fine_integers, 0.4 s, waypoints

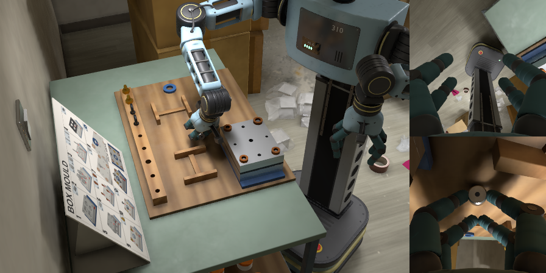R 452 -215 43, -14 -48 -87, 96 -28 0, 19, tips 19 -18 131, 19 17 130, -19 8 128, -19 -7 128. L 420 279 247, -1 0 -100, 39 -92 0, 61, tips 19 39 131, 19 -39 131, -19 -38 131, -19 38 131. Base. Camera 1219 568 1037, -52 -51 -68, -68 73 -4
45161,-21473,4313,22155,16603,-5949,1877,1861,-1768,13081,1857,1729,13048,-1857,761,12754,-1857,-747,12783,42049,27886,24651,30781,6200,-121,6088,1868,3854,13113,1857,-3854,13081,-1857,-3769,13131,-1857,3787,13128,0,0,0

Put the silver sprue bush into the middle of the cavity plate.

45188,-21901,7972,23483,16958,-4305,382,1861,-1064,12876,1857,613,12639,-1857,713,12687,-1857,-628,12702,42054,27898,24650,30789,6202,-113,6130,1872,3854,13111,1857,-3855,13077,-1857,-3769,13133,-1857,3800,13130,8,-4,4
